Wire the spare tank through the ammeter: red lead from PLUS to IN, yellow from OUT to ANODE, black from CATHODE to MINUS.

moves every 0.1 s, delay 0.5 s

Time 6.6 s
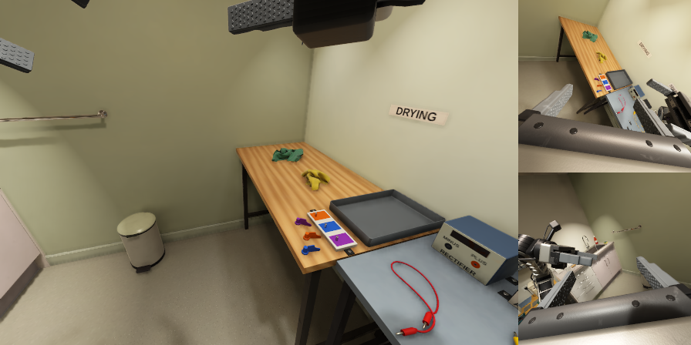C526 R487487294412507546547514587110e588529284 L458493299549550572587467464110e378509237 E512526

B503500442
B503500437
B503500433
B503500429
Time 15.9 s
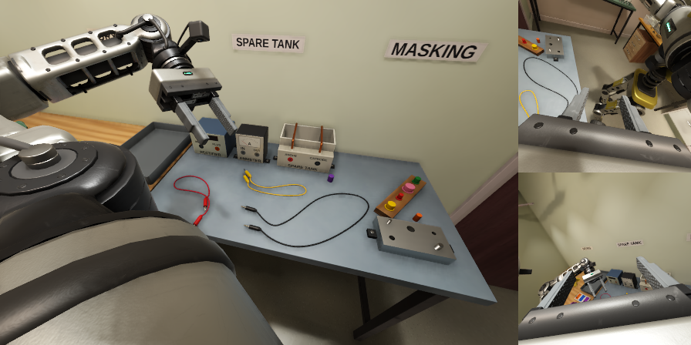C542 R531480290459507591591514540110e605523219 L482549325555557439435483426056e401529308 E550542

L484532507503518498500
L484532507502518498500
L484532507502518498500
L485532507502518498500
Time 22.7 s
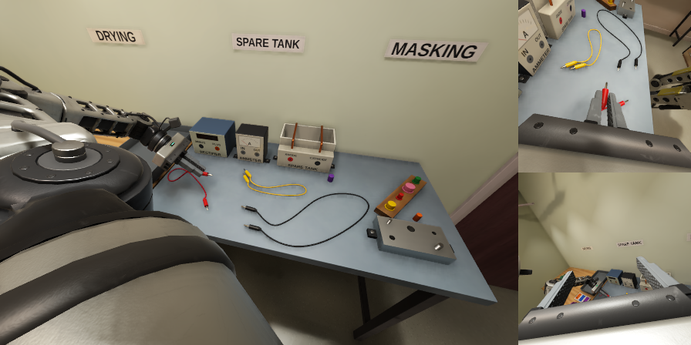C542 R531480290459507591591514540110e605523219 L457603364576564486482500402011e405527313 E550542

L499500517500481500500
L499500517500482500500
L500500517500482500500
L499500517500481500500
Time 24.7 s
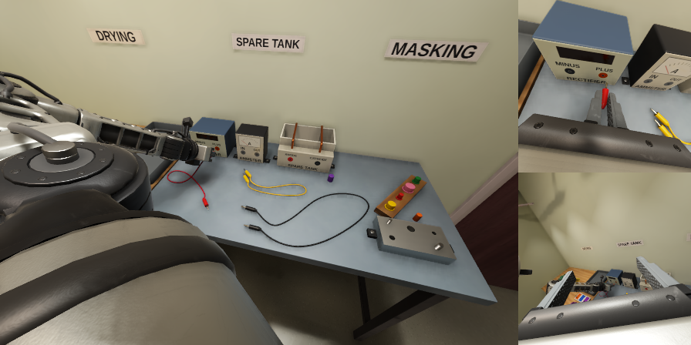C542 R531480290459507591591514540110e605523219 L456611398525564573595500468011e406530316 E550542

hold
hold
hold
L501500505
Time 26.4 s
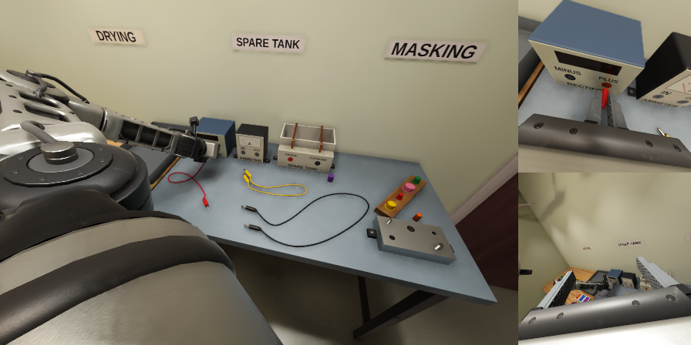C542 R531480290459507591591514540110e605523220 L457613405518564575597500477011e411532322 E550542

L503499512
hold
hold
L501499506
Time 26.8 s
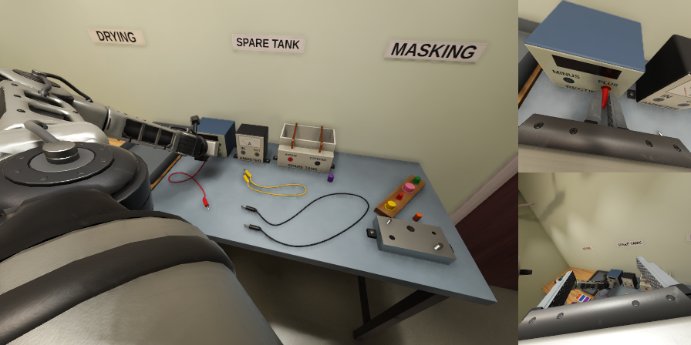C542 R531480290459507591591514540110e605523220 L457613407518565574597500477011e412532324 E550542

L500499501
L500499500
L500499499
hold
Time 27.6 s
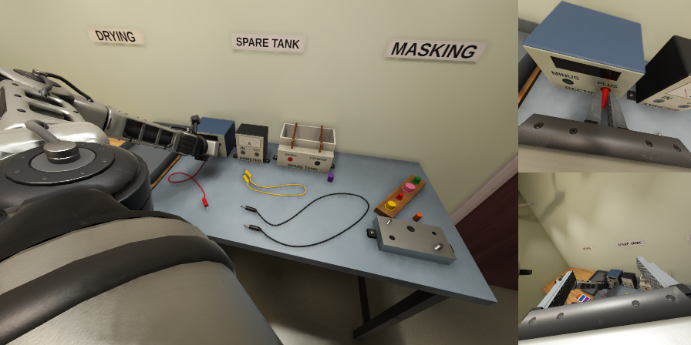C542 R531480290459507591591514540110e605523219 L457613407518564575597500477011e412532323 E550542

hold
L499499500500502500500
L499496498500505500500
L499493496500509500500
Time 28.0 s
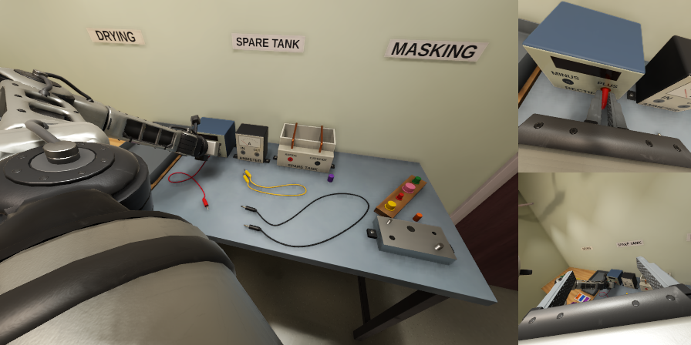C542 R531480290459507591591514540110e605523219 L458613407518564575597500477024e412532323 E550542

L500489493500515499500
L499487491501518499500
L499486490501519500500
L500488488500519500530
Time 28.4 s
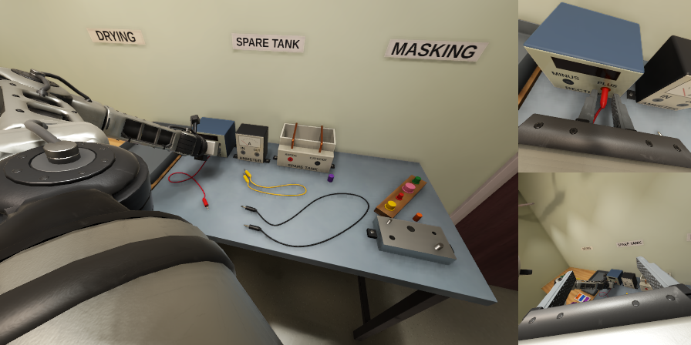C542 R531480290459507591590514540110e605523219 L457613407519564574597500475026e412532323 E550542

L500490487500519500500
L500491486500519500500
L499493484500519500500
L500494483500519500500e499495498
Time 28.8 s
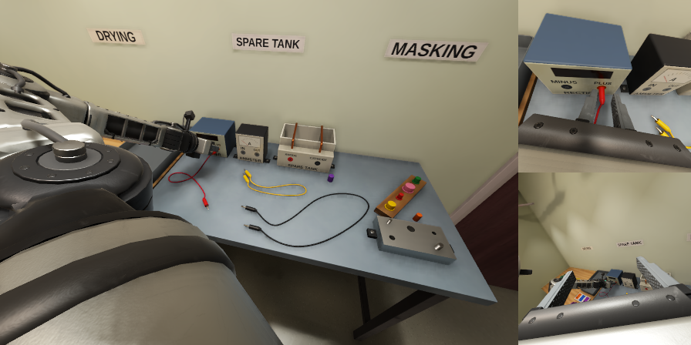C542 R531480290459507591590514540110e605523220 L457608403536563569589500454026e408529318 E550542

L500496483500519499500
L500497483500519499500
L500498483500518500500
L500499483500518500500
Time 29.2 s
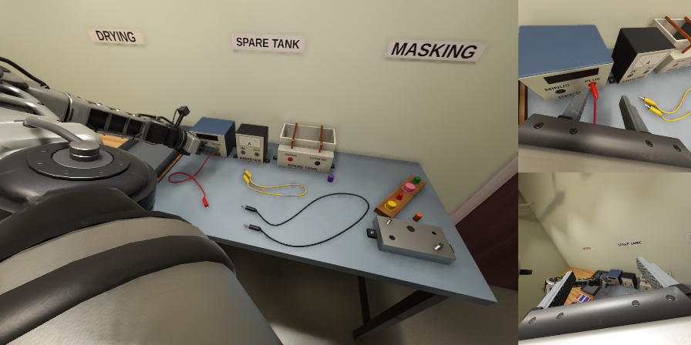C542 R531480290459507591590514540110e605523219 L457603398554563556572500430056e406524315 E550542

L501500483500519500500
L501501483500519500500
L500502482500519500500
L500502482500519499500
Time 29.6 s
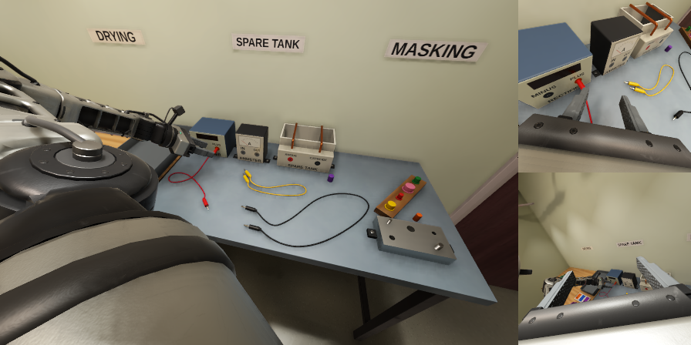C542 R531480290459507591590514540110e605523219 L457602390568563538549500413056e406523314 E550542

L500501483500519499500
L500501483500519500500
L500501482500519500500
L500501482500519500500
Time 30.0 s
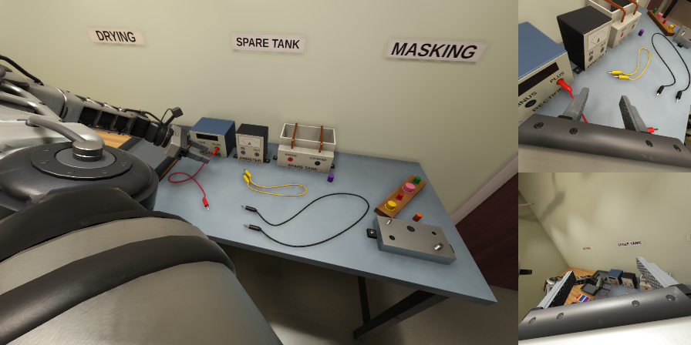C542 R531480290459507591590514540110e605523219 L457602383576563518523500403056e406524315 E550542

L500501483500519500500
L500502483499519500500
L499502482499518500500
L500502482500518500500
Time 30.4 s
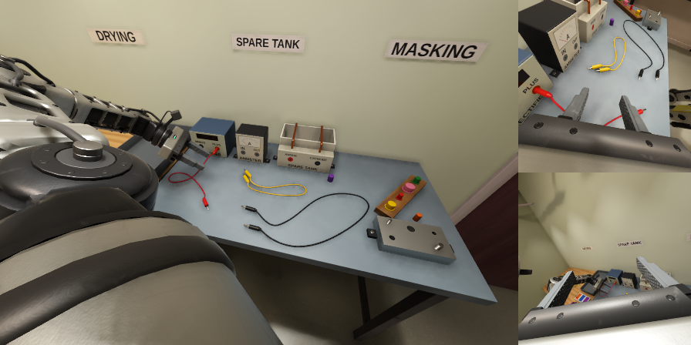C542 R531480290459507591591514540110e605523219 L457602375578563496494500400056e408525318 E550542

L500503483500519500500
L500504483500519499500
L499505484500519499500
L499507485500519500500
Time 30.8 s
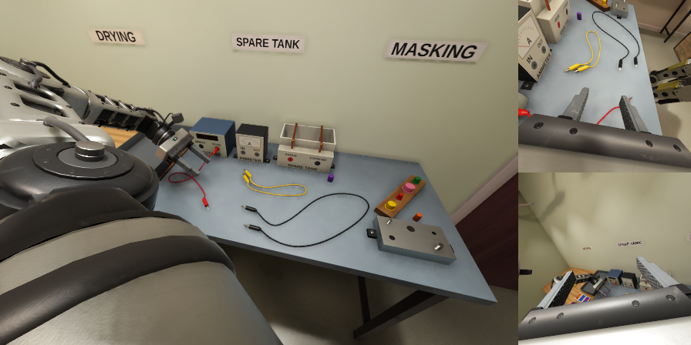C542 R531480290459507591591514540110e605523219 L457603367574562473466500406056e411527322 E550542

L499509486499519500500
L499512488499519500500
L499514491500518500500
L500513495500516500500
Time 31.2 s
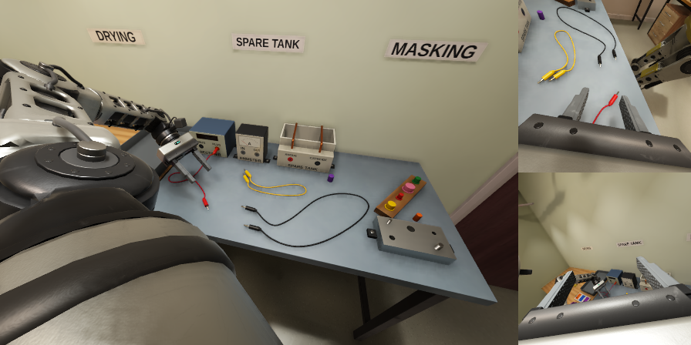C542 R531480290459507591591514540110e605523219 L456604359564562454441501419056e414529325 E550542

L500510498500512500500
L500506500500507500500
hold
hold
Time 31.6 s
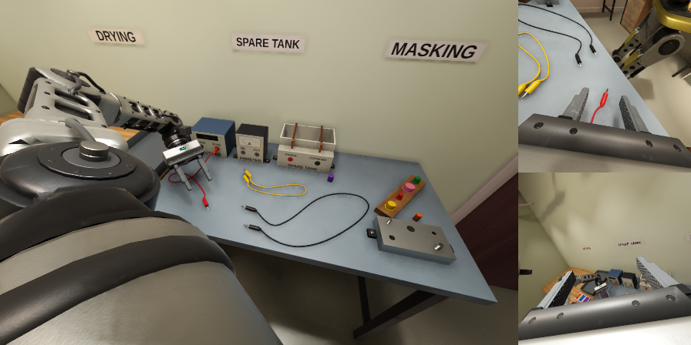C542 R531480290459507591591514540110e605523219 L456609354548561437420500440056e419533329 E550542

hold
hold
hold
hold
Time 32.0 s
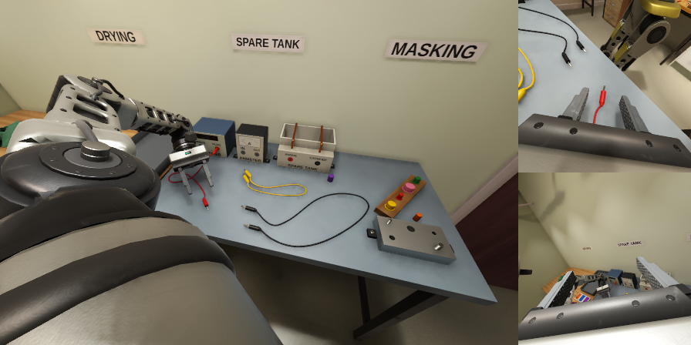C542 R531480290459507591591514540110e605523219 L456612353538561431412500452056e424537333 E550542

hold
L502507494500500501467
L505515489
L505518491500499500500
L503517496
L501514499
L500510500
L500506500
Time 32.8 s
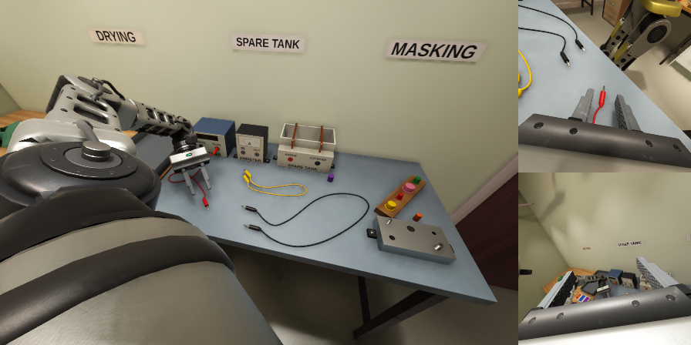C542 R531480290459507591590514540110e605523219 L456615351537562431412500452025e424537333 E550542

hold
hold
L500499500500500500477
hold
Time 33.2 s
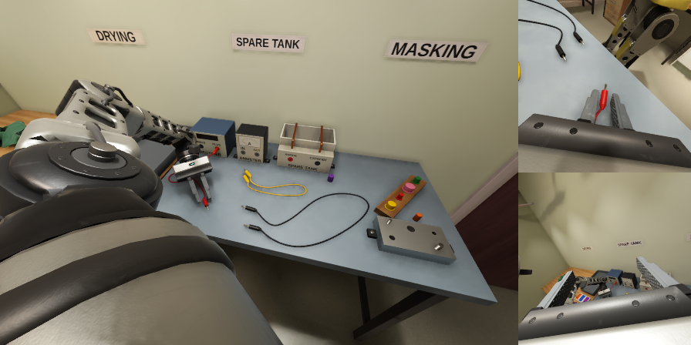C542 R531480290459507591591514540110e605523219 L458621349538561431412500452023e426539334 E550542

hold
hold
hold
hold
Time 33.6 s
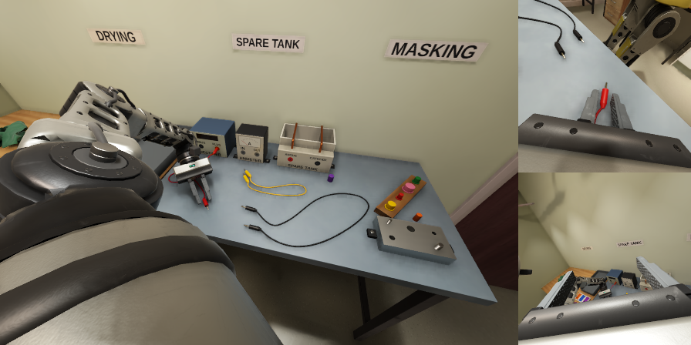C542 R531480290459507591591514540110e605523219 L458622349538561431412500452023e427540335 E550542

L500491500
L500480501
L502470504500497500500
L505465507500494500500
L506473508500489500500
L506484509500484500500
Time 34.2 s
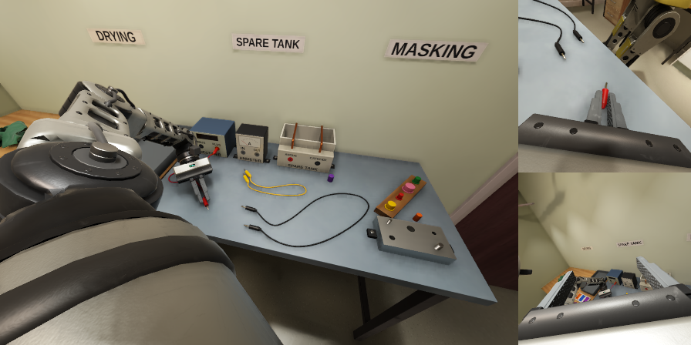C542 R531480290459507591590514540110e605523219 L458621349538561431412500452011e426539334 E550542

L507490510500481500500
L508493510500481500500
L508495511500481499500
L508496512500481499500e489495490
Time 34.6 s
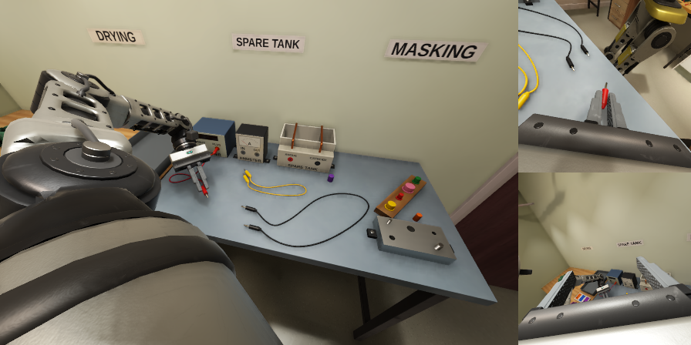C542 R531480290459507591590514540110e605523220 L459609352542562434416500446011e421535331 E550542

L508497513500481500500e490497490
L508498513500481500500
L508499512500481500500
L508500512500481500500
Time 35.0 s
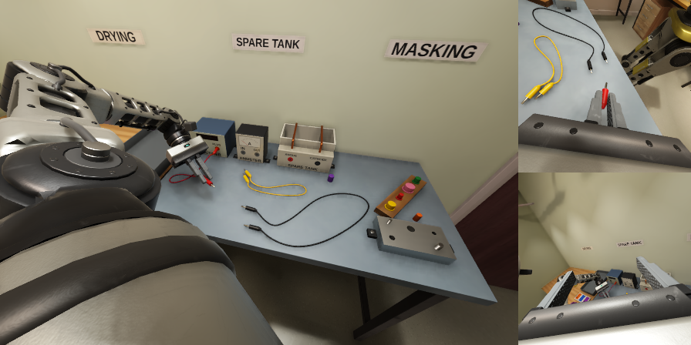C542 R531480290459507591590514540110e605523220 L462605356559562448434500425011e416530327 E550542

L508500513500481500500
L508500513500481500500
L508499513500481500500
L508499513501481500500
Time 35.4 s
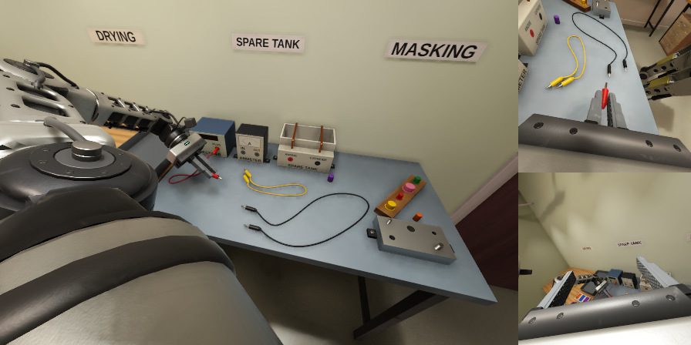C542 R531480290459507591590514540110e605523219 L466603361572562467458500409011e412528323 E550542

L507500513501481500500
L507500513500482500500
L508500513500482500500
L508500513500481500500
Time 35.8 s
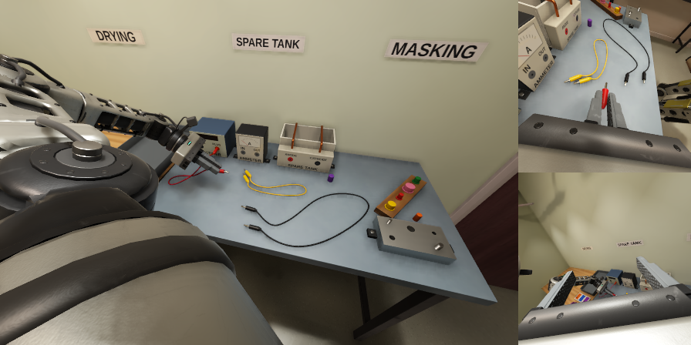C542 R531480290459507591590514540110e605523219 L469604367578562488486500401011e409526319 E550542

L507500512500481500500
L507500512500481500500
L507501513501481500500
L507502513501481500500
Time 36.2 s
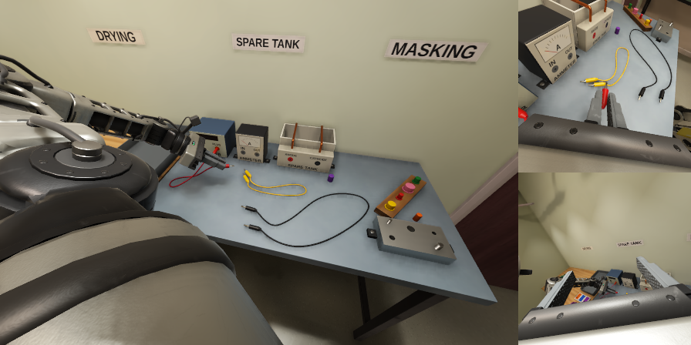C542 R531480290459507591590514540110e605523220 L473603373578562511514500401011e407524316 E550542

L507502513500481500500
L506503513500481500500
L506504513500481500500
L506505513500481500500
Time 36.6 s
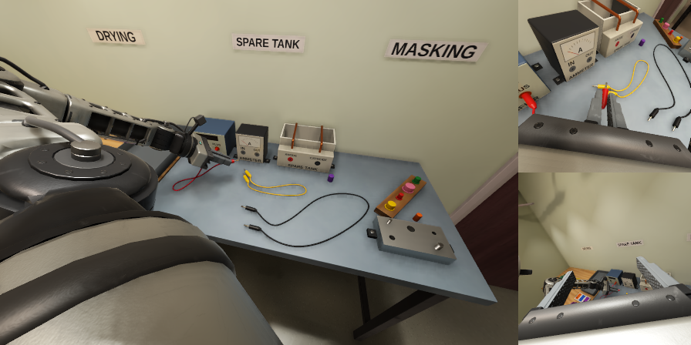C542 R531480290459507591590514540110e605523219 L476604379570562536545500411011e405524314 E550542

L505506512500482500500
L504507512501482500500
L503509511501481500500
L503510510500481500500
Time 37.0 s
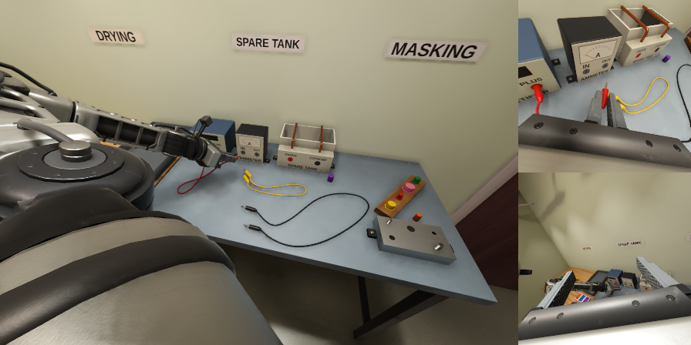C542 R531480290459507591590514540110e605523219 L479605384559561552566500425011e406526315 E550542

L502510509500481501500
L501510508500481501500
L501508506500486500500
L500506504500491500500
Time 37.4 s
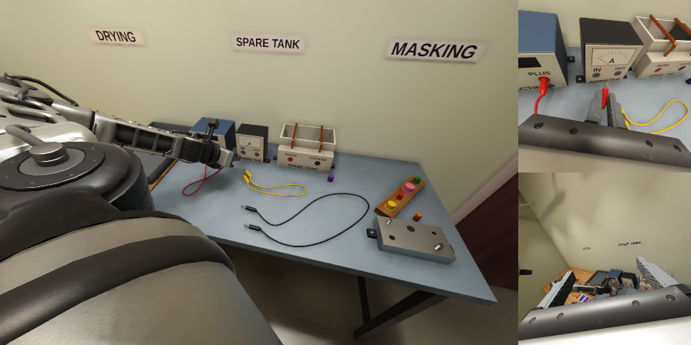C542 R531480290459507591591514540110e605523220 L481608389543561567584500446011e408532318 E550542

L499503502500495500500
hold
hold
hold
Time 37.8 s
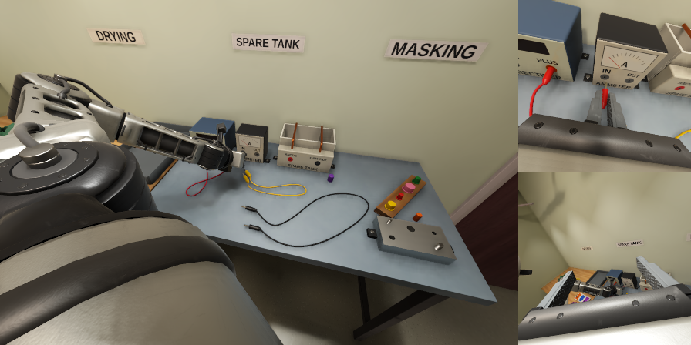C542 R531480290459507591591514540110e605523219 L482612393523561576596500471011e416534327 E550542

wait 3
L501500504
L503501507
L503501508
L502500508
L502499508
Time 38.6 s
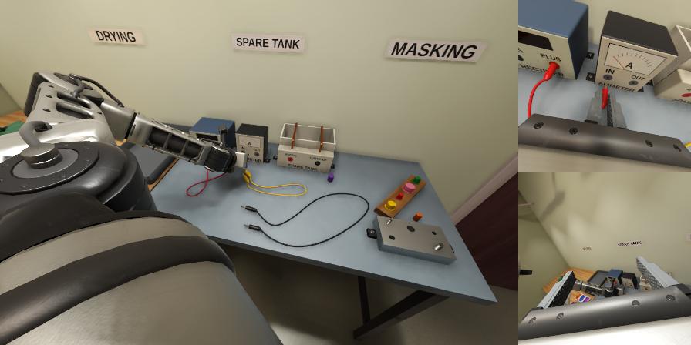C542 R531480290459507591591514540110e605523219 L482613394518561577597500477011e419535330 E550542

L502499508
L501500506
hold
hold
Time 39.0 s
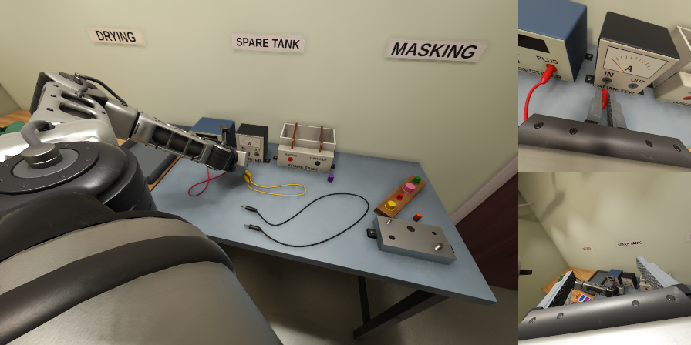C542 R531480290459507591591514540110e605523219 L483613396518561577597500477011e421535331 E550542

hold
L501500507
L503500512
L503500513
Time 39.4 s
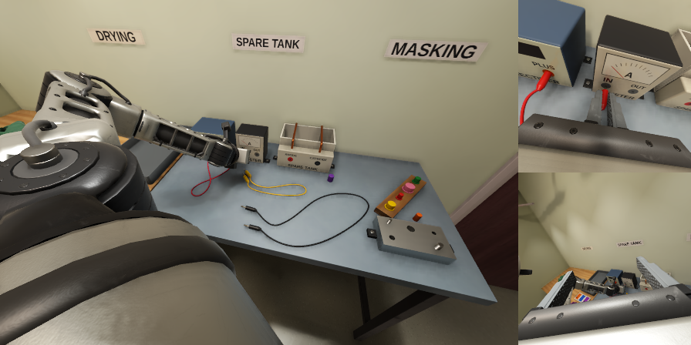C542 R531480290459507591591514540110e605523220 L483613399518561577597500477011e422535332 E550542

L503499513
L503499512501500500500
hold
hold
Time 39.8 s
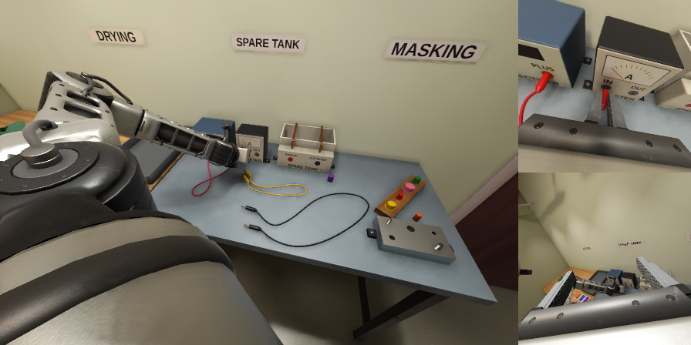C542 R531480290459507591591514540110e605523220 L484613400518561577597500477011e423535332 E550542

L501499505
L500499501
L500499500
L500499499
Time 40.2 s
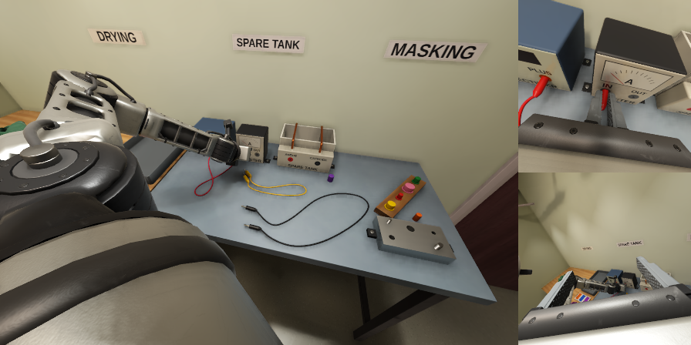C542 R531480290459507591591514540110e605523220 L484613402518563576597501477011e424535334 E550542

hold
hold
L500500499500500500515
hold
hold
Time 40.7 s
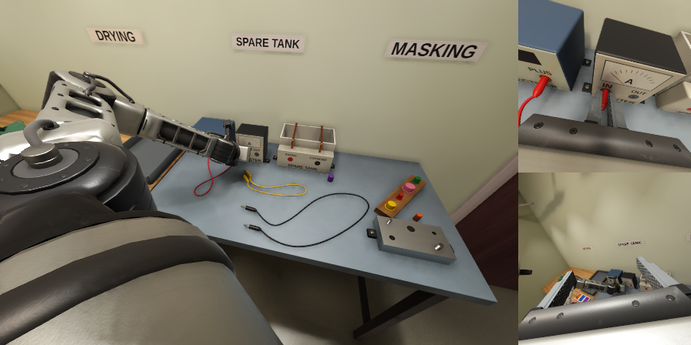C542 R531480290459507591591514540110e605523219 L484613401518562577597501477011e423535333 E550542

hold
L500498499500498500500
L499494497500496500500
L499488495500491500500
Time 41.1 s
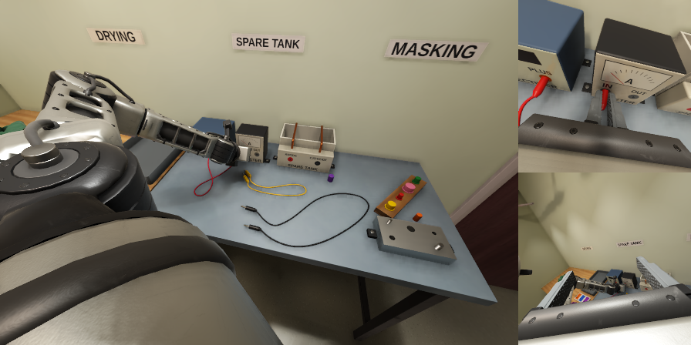C542 R531480290459507591591514540110e605523219 L484613401518562577597501477015e423535333 E550542

L498483492500486500500
L500481488500483500530
L501481485500482500500
L504486483500482500500
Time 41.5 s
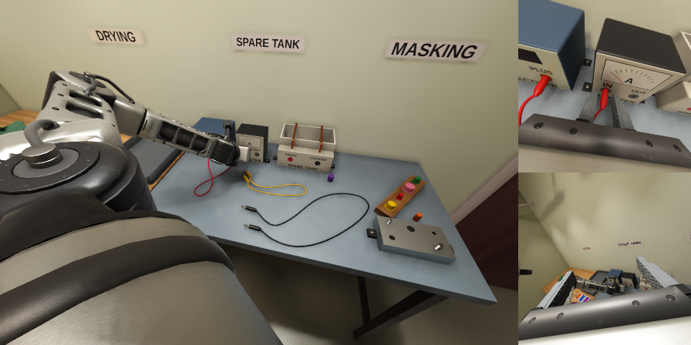C542 R531480290459507591591514540110e605523219 L484613401517562577598501478026e423535333 E550542

L508491482500482500500
L511498481500482500500
L511505482500482500500
L509513486500482500500
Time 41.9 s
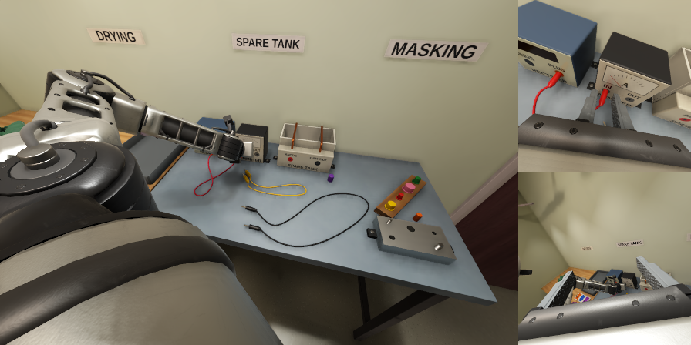C542 R531480290459507591591514540110e605523220 L483606397503561579600500496027e424535333 E550542

L507519490500482500500
L504519494500485500500
L501515497500489500500
L500509499500494500500
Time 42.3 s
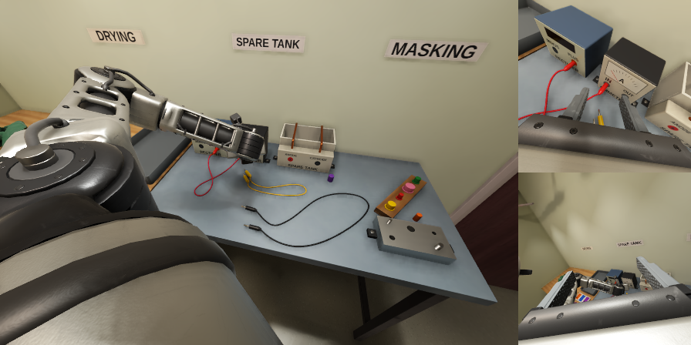C542 R531480290459507591591514540110e605523220 L486602389482562577597500523056e433535339 E550542

hold
hold
L500500500500500500500
hold
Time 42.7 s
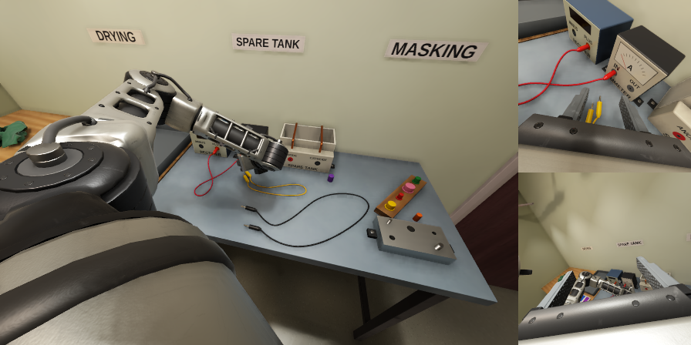C542 R531480290459507591591514540110e605523219 L489609385463561570588500547056e448538344 E550542

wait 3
L494503509499500500461
L489507516
L491514512
L496521505
L500520501
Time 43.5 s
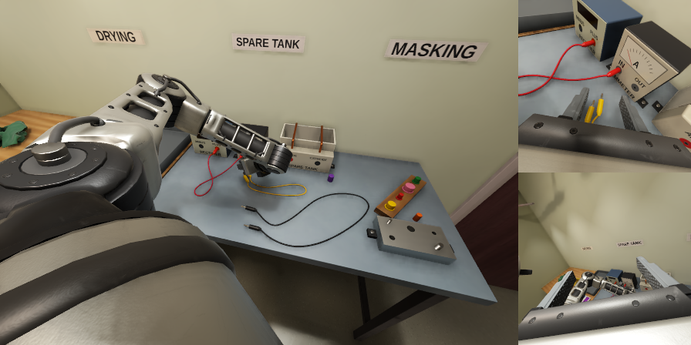C542 R531480290459507591590514540110e605523219 L490611384459561568585500552056e451539345 E550542

L501515499
L502510496
L504506493
L506502491
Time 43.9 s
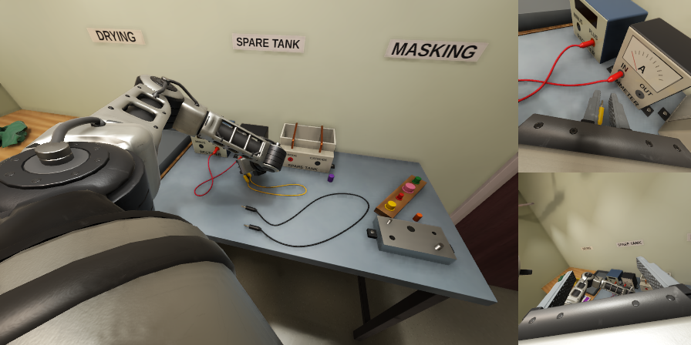C542 R531480290459507591591514540110e605523219 L486616389459562567585500552017e450540344 E550542

L506500490
L505500491
L504500493
L503500496
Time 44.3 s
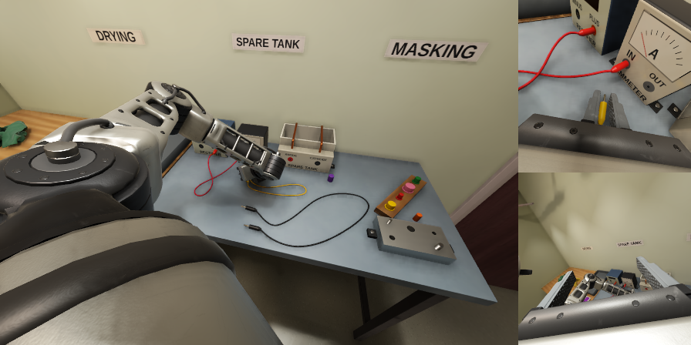C542 R531480290459507591591514540110e605523219 L487622388459562567585500552017e453543345 E550542

hold
hold
L500500500500500500483
hold
